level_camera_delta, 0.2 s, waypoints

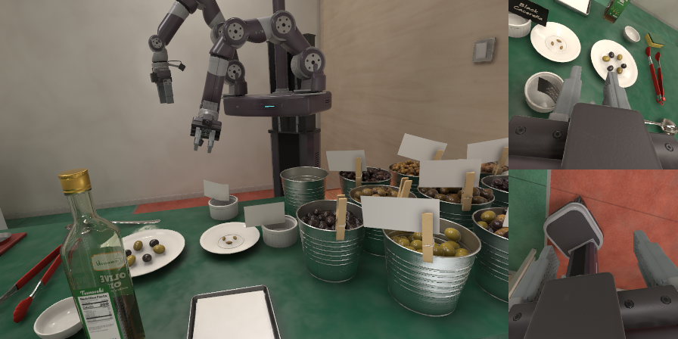R -382 36 1230, 1 100 0, -54 0 84, 94. L -168 166 830, 1 41 -91, -95 -28 -13, 30. Camera 376, -2 29 96, 100 7 0

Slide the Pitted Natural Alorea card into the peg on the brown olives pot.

R500500500 L485511508518472498500
